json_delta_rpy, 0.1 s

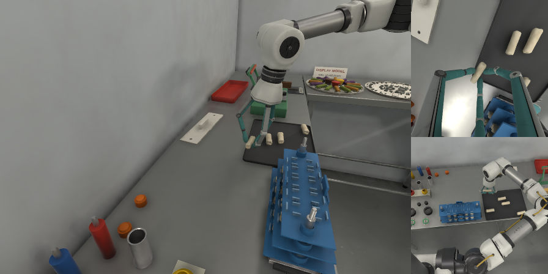R 582 -307 57, 15 -1 -99, -99 6 -15, 21, tips 0 -18 199, 13 9 199, -14 9 199. Base. Camera 488 263 414, 35 -78 -52, -92 -40 -2

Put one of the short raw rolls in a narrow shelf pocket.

{"arm": {"position": {"x": -4.4, "y": 8.2, "z": 13.7}, "rotation": {"roll": -0.2, "pitch": -0.1, "yaw": -3.9}, "grip": 0.04}}
